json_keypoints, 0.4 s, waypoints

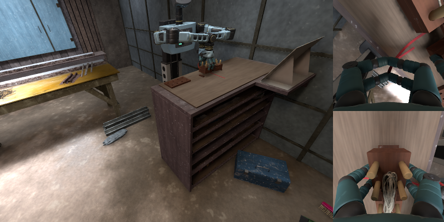R 416 1 956, 0 -6 -100, -100 -1 0, 64, tips 18 -39 131, 19 41 131, -19 41 131, -19 -39 131. L 292 62 946, 0 0 -100, 77 -63 0, 0, tips 19 3 110, 19 -6 110, -19 -5 109, -19 5 109. Base. Camera 1291 -927 1403, -71 41 -57, 54 83 -8
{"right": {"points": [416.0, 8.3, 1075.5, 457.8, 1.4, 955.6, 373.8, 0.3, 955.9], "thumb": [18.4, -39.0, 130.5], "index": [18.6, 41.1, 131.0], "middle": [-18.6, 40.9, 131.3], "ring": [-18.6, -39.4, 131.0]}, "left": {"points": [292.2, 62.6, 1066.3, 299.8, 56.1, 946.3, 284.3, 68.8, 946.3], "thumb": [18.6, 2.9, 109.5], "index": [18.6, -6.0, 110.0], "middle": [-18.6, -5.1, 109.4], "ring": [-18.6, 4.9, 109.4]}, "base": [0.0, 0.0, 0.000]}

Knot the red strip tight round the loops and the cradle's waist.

{"right": {"points": [414.9, 14.1, 1063.6, 449.8, 7.0, 943.9, 380.5, 6.2, 943.8], "thumb": [18.4, -7.7, 122.1], "index": [18.6, -7.9, 114.0], "middle": [-18.6, -6.9, 114.3], "ring": [-18.6, 9.1, 113.1]}, "left": {"points": [291.3, 61.6, 1066.4, 299.4, 55.1, 946.5, 284.0, 67.9, 946.4], "thumb": [18.6, -11.5, 95.8], "index": [18.6, 14.5, 88.4], "middle": [-18.6, 14.6, 88.3], "ring": [-18.6, -14.8, 88.3]}, "base": [0.1, -0.1, 0.001]}
